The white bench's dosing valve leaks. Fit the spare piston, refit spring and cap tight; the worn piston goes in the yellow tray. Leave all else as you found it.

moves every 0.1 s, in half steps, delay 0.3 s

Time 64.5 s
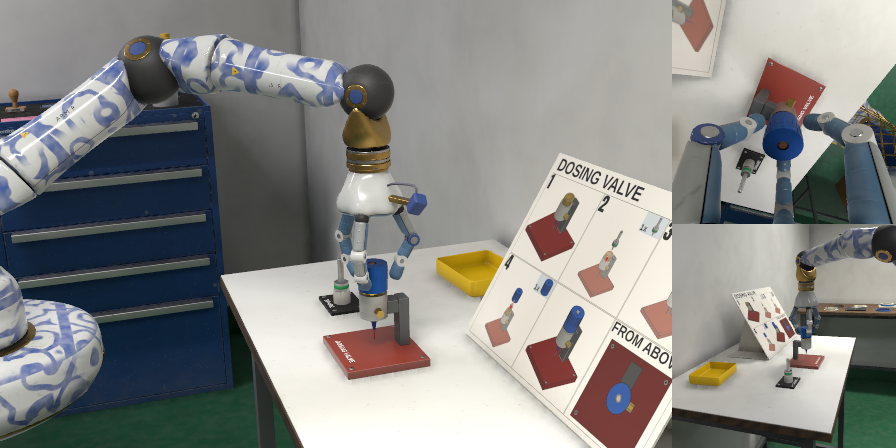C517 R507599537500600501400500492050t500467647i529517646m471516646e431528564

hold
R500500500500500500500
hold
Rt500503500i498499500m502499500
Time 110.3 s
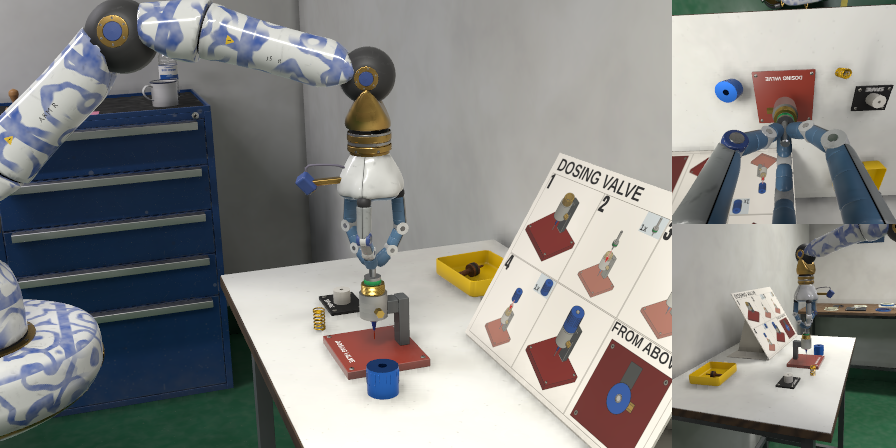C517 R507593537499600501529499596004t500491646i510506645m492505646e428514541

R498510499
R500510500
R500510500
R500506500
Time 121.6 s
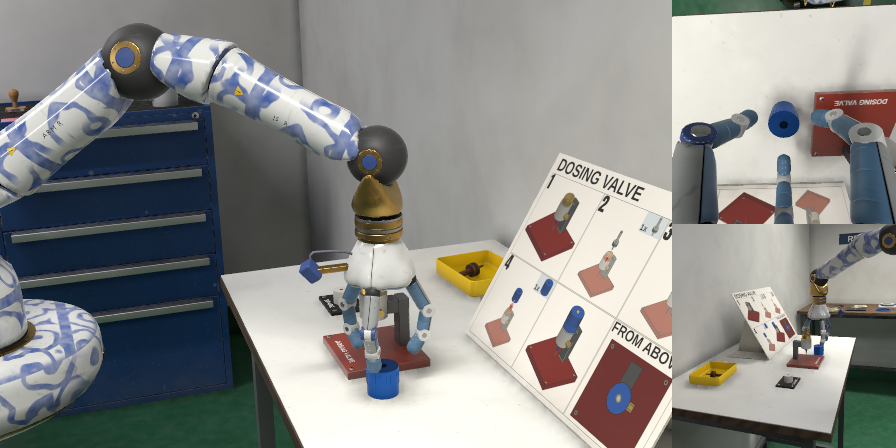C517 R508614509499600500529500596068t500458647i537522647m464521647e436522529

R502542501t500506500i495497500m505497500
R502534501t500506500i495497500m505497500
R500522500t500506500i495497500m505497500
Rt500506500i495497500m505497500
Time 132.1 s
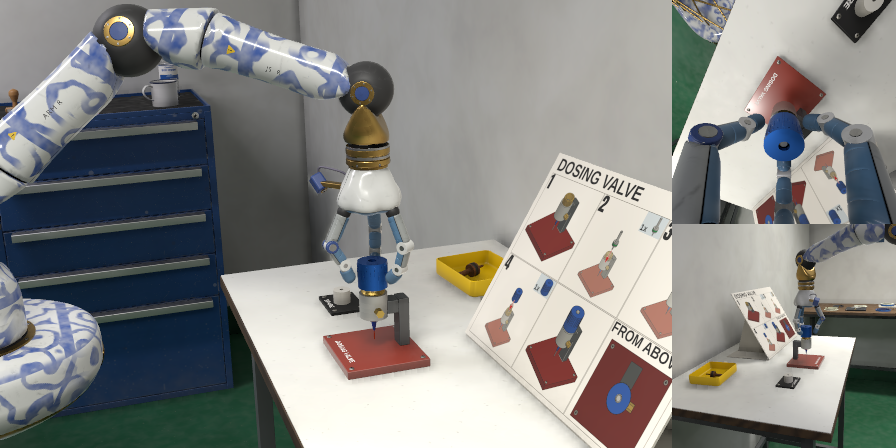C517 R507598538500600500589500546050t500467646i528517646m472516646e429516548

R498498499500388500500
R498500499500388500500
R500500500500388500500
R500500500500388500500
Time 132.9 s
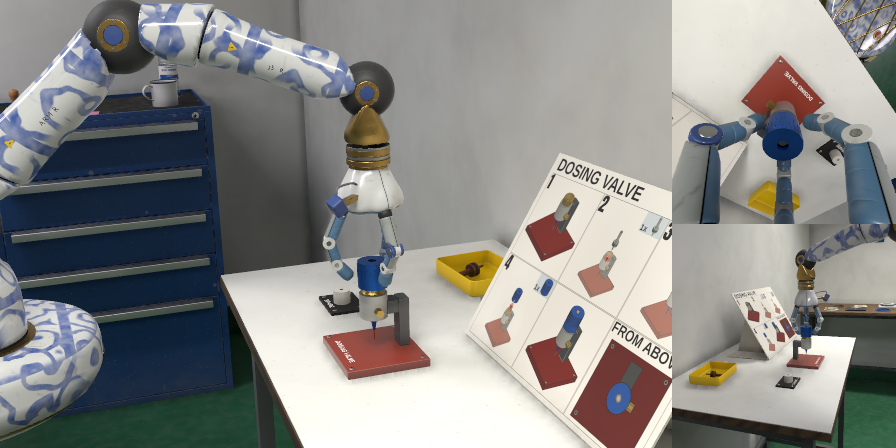C517 R507598538499600500441499581050t500467646i528517646m472516646e429514538

R500500497498436499500
R500500500500478500500
R499500502500496500500
hold
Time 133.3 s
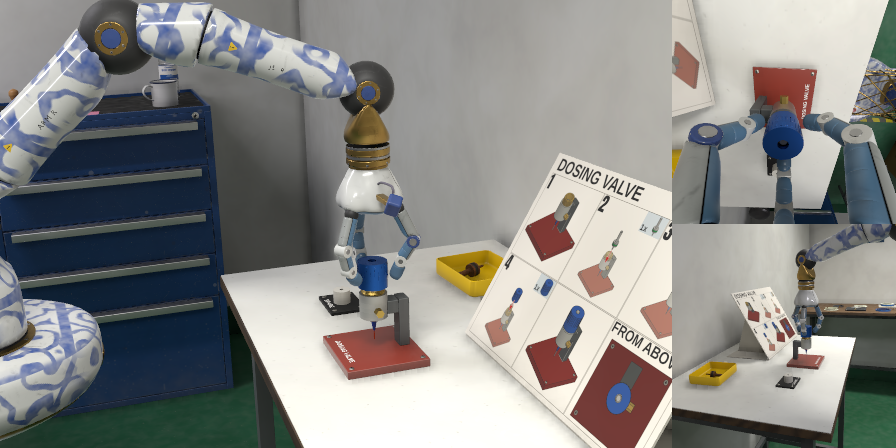C517 R507598538500600500401500515050t500467646i528517646m472516646e429514534

R500498500t500501500i499499500m502499500
R500498500500502500500t500504500i497498500m504498500
R500500500
R500500500500502500500t500504500i497498500m504498500
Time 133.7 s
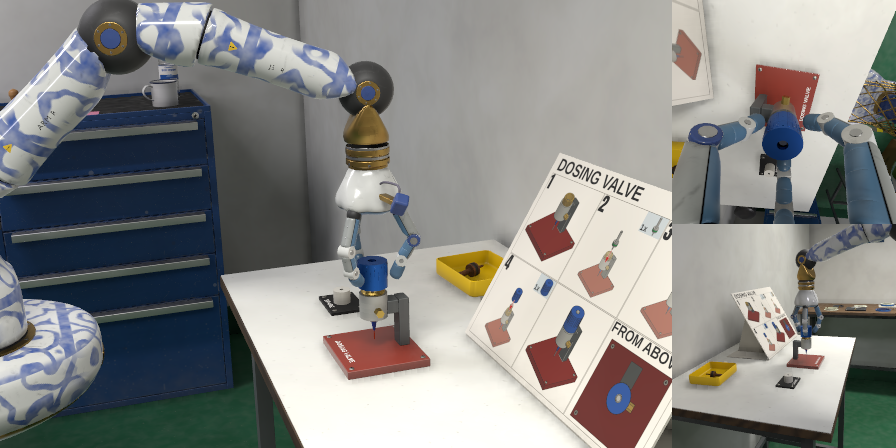C517 R507598538500600500401500510050t500467646i528517646m472516646e429514533

R500500500500504500500t500504500i497498500m504498500
R500500500500504500500i497498500m504498500
R500500500500504500500t500498500i497498500m499500500
R500500500500510500500i496498500m499500500
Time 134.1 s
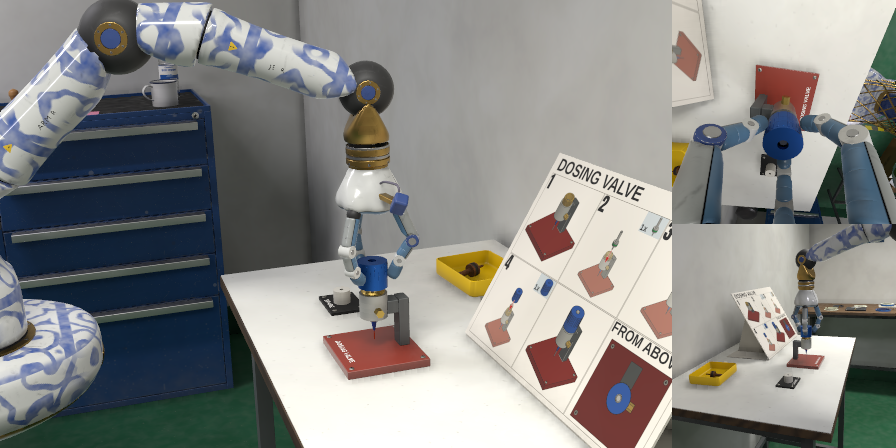C517 R507597538500600500401500512041t500471646i525515646m476514646e429514533

R500500500500518500500t500510497i489494496m512492495
R500500500500536500500t500521492i477487488m525485487
R500500500500558500500t500527487i469483479m533480478
R500500500500584500500t500520492i475487486m526484485
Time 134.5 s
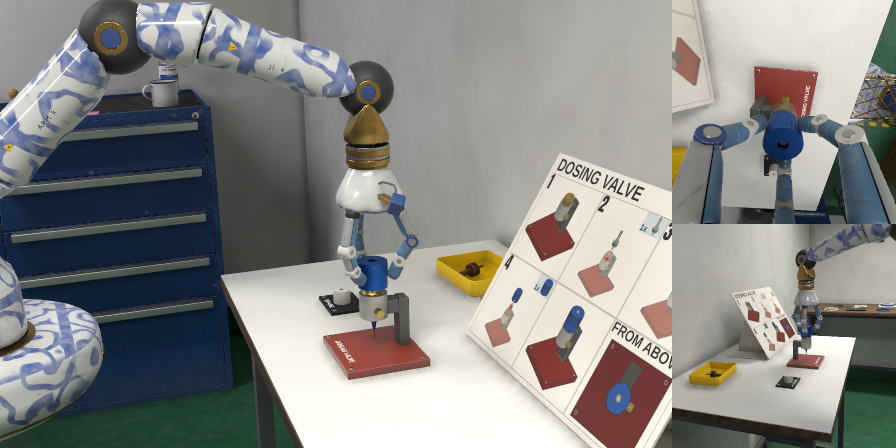C517 R507598538500600500402500518040t500470646i523513647m476514647e429514533

R500500500500606500500t500519492i476488487m524484486
R500498500500616500500t500521490i473486484m527482483
R500498500500616500500t500524489i470485482m529480481e500504528
R500500500500614500500t500525488i469484480m531480479
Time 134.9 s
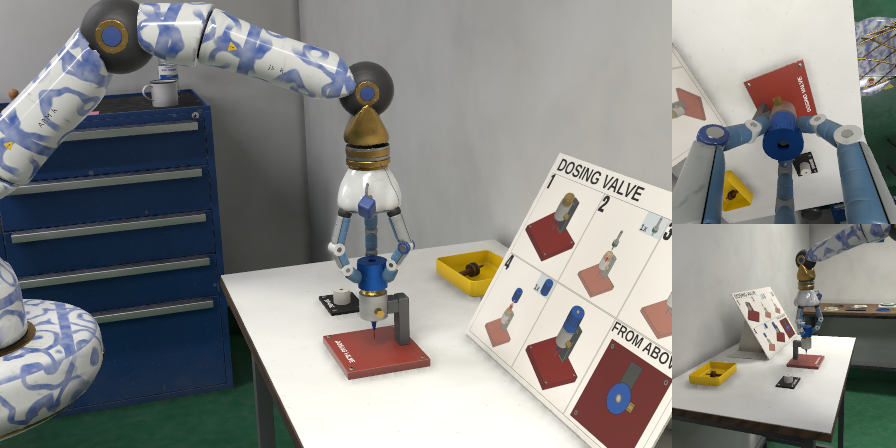C517 R507598538500600500424500565035t500474646i522512646m479514646e429514536

R500500500500616500500
R498500499500616500500
R498498499500616500500
R498500499502616501500
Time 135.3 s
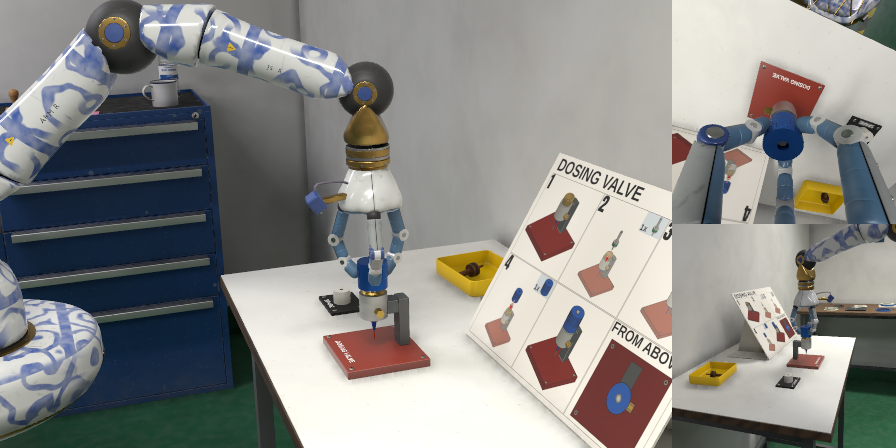C517 R507598538500600500502500600035t500474646i522512646m479514646e428515541

R498500499502614501500e503510528
R498498499500616500500
R497500500500616500500i469484480m530478479
R498500499500616500500
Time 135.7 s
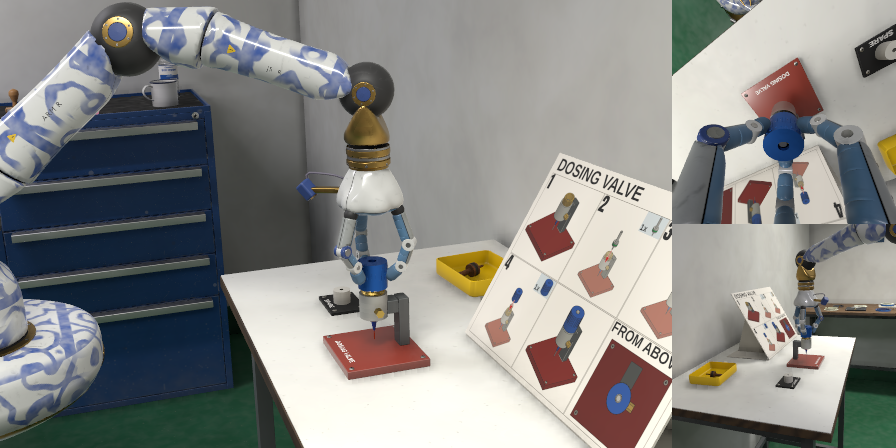C517 R507598538500600501578500562035t500475645i522512646m479515646e429516546

R498500499500616500500
R497500500500616500500
R497500500500616500500e503516525
R497500500500616500500
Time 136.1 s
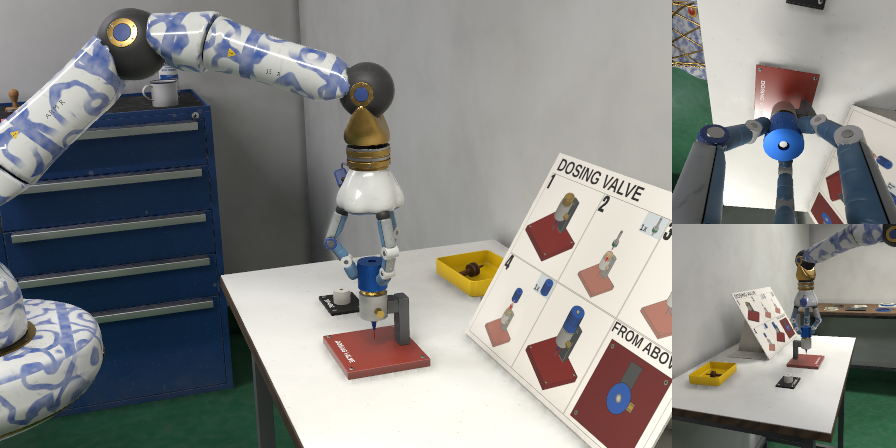C517 R507598538500600500598500479035t500475645i522512646m479515646e429518551

R497500500500616500500i468485480
R497500500502616501500
R497500500500616500500e504518527
R497500500500616500500
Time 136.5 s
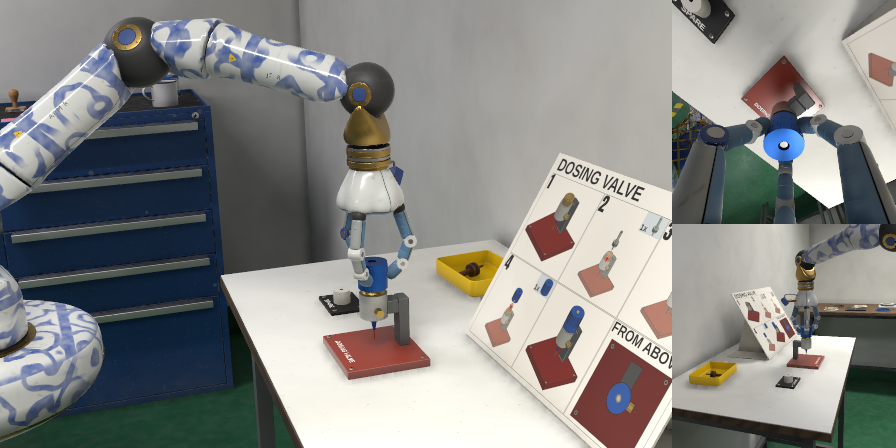C517 R507598538500600500555500417035t500475645i522512646m479515646e429521557

R497500500500616500500
R497500500500618500500
R496500502500618500500e504522524
R496500502500616500500
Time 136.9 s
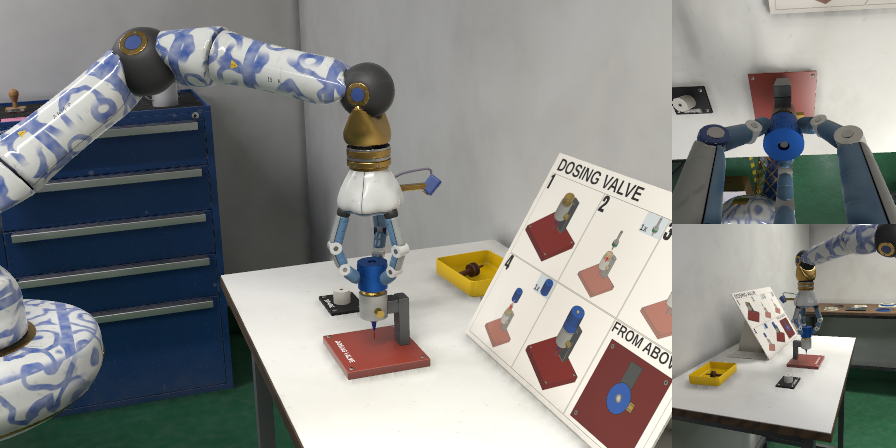C517 R507598537500600500460500408035t500475645i521512646m479514646e430525561

R499500502500616500500
R499500502502616501500
R499500502502606501500
R499500502500566500500
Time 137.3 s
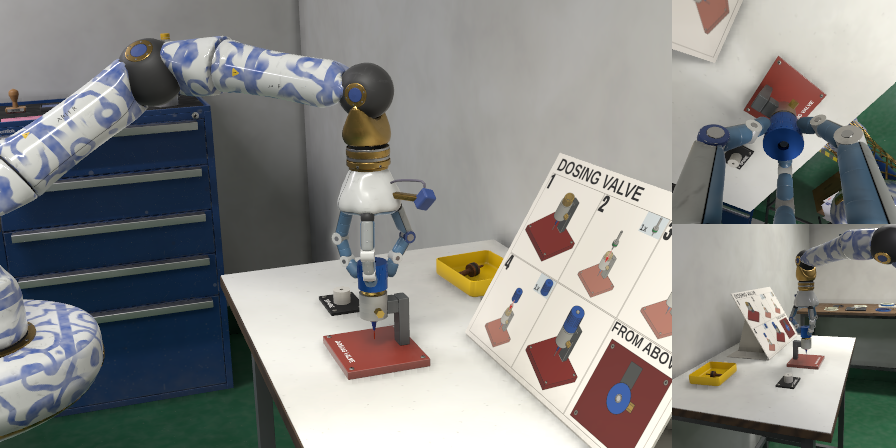C517 R507598537500600500404500473035t500474645i521512646m479514646e431529566

R499500502500524500500
hold
hold
Rt500519492i475489487m524483486
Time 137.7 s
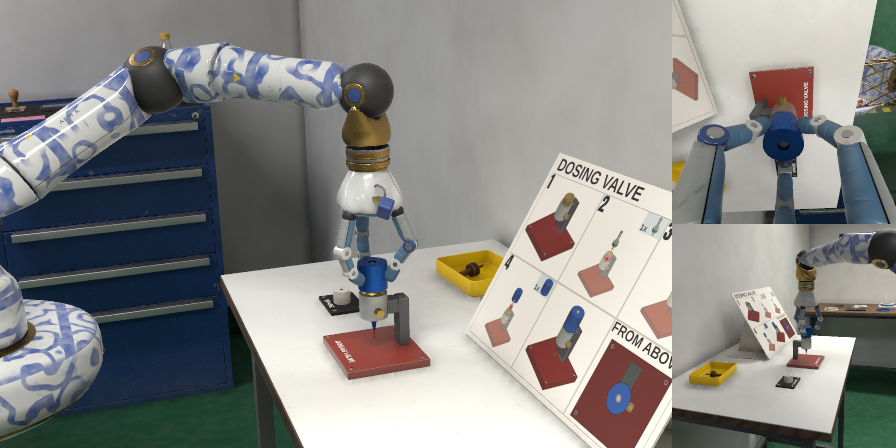C517 R507598537500600501406500535035t500474645i521512646m479514646e432532568

R499500502500496500500t500507498i491496497m509494497
R499500502500490500500t500499500i501500500m499500500e502504504
R499500502499480502500t500499500i501501500m499501500
R499500502499444502500t500499500i501501500m499501500
R500500500500406500500t500499500i501501500m499501500
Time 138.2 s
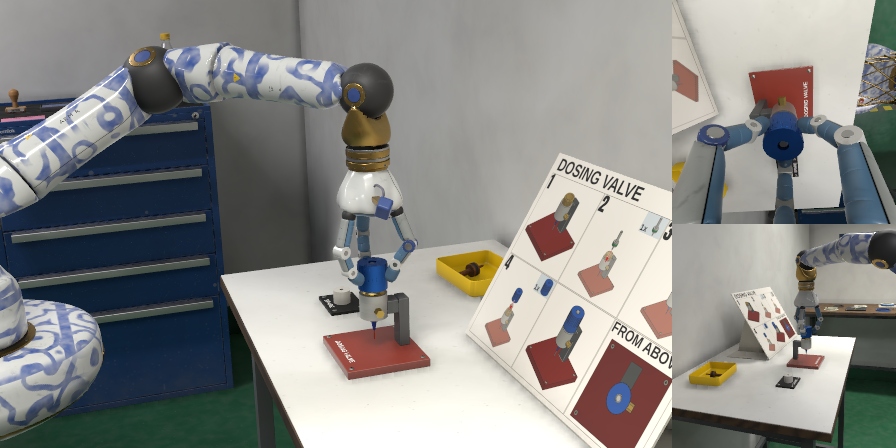C517 R507598537500600501406500534036t500473646i522513646m478514647e432532568

R500500500500388500500t500497499i503501499m497502499
R500500500500386500500m497502500e494482485
R500498500500388500500t500499499i503501499
R498498499500388500500i502501500m498501500
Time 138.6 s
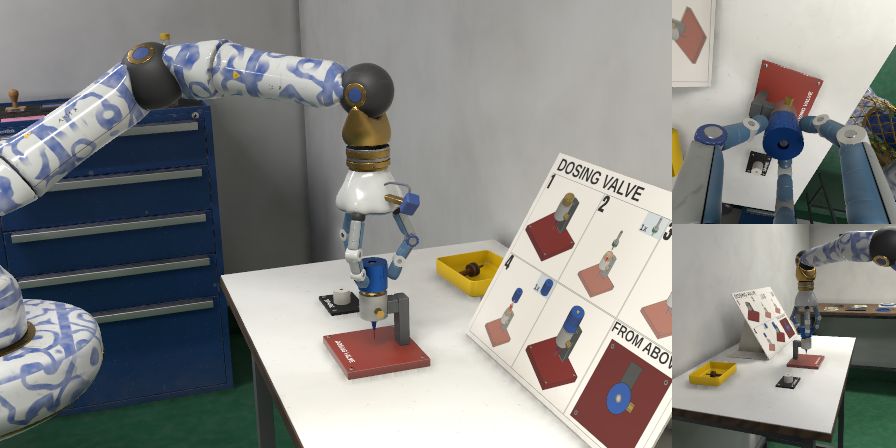C517 R507598537500600500401500483041t500471646i524515646m476515647e432530567

R500498500500386500500t500499501i502501501m498500500
R500500500500386500500e497484482
R501500498500388500500
R498500499500388500500m499500500
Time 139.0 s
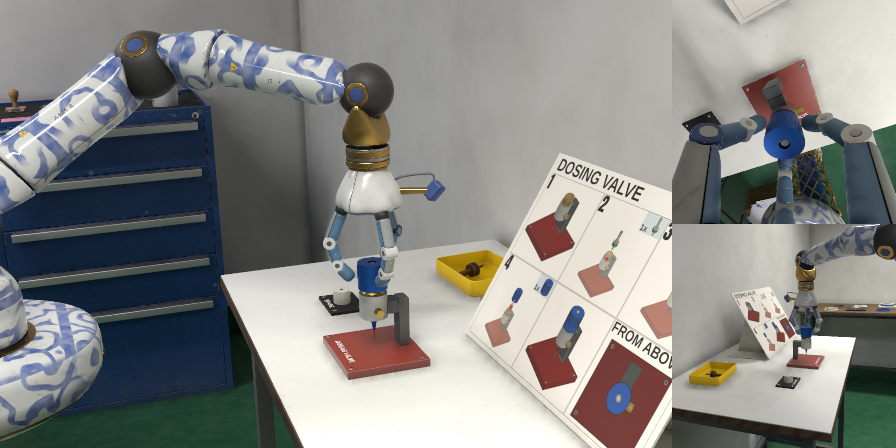C517 R507598538500600500440500420046t500469645i527516645m474517646e430526563

R498498499500388500500t500499500
R500498500500388500500e498486480
R500500500500386500500
R500500500500386500500
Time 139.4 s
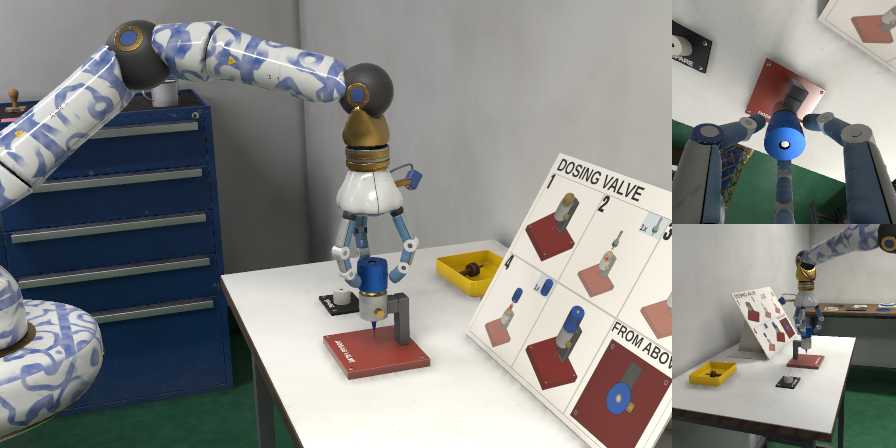C517 R507598537500600500532500405049t500468646i528516646m472517646e430522559

R500498500500386500500
R501498498500388500500
R500500500499388502500e499494482
R500500500499386502500
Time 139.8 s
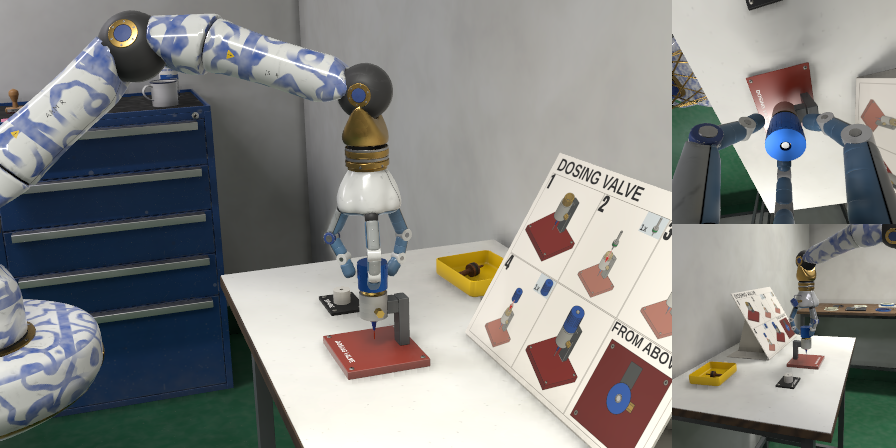C517 R507598538500600500593500463050t500467646i528516646m472517646e429519554

R500500500500386500500
R498498499500388500500
R498500499500388500500
R500500500500388500500
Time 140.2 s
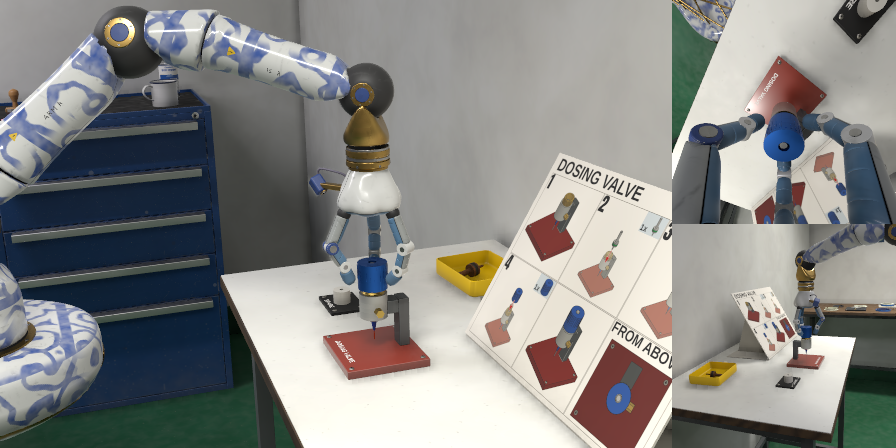C517 R507598538500600500588500547050t500467646i528516646m472517646e429517549

R500498500500388500500e501496483
R500498500500386500500
R500500500500386500500
R500500500500388500500
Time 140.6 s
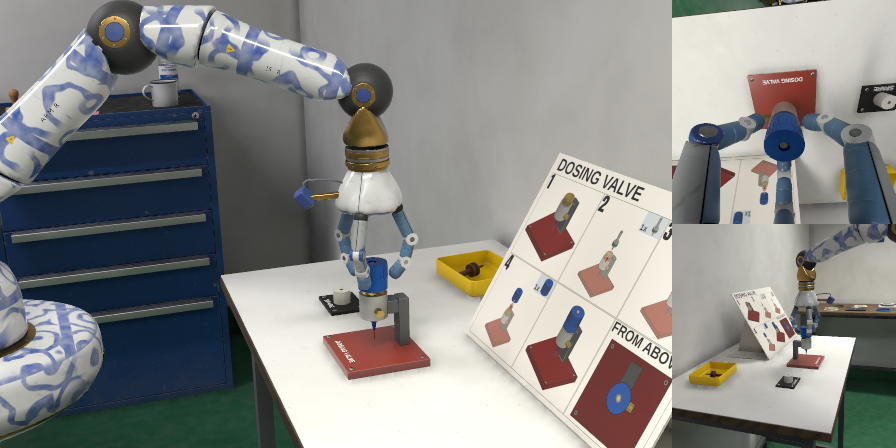C517 R507598537500600500523500597050t500467646i528516646m472517646e428515543

R500500500500386500500
R500500500500386500500
R500498500500388500500
R500498500500396500500
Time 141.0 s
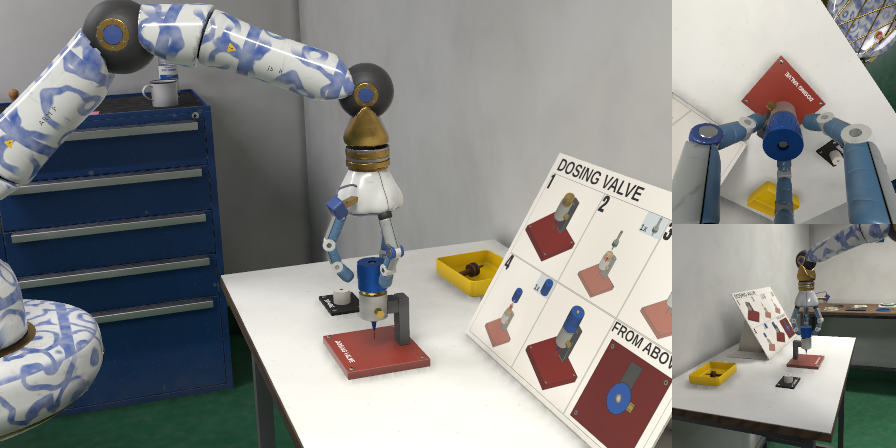C517 R507598538500600500440499580050t500467646i528516646m472517646e428514538

R500500500500434500500
hold
hold
hold
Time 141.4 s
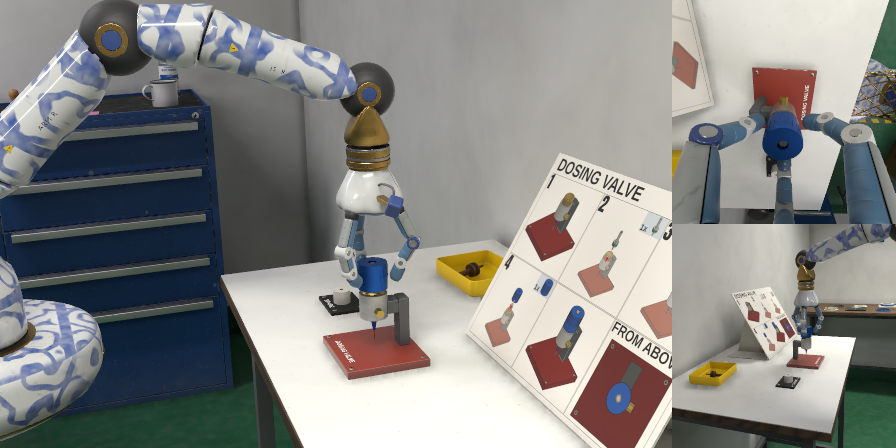C517 R507598538499600500402499520050t500467646i528516646m472517646e429514533

Rt500504500i496498500m504498500
R500498500500502500500
Rt500504500i496498500m504498500
R500500500500504500500t500504500i496498500m504497500
Rt500504500i496498500m504497500
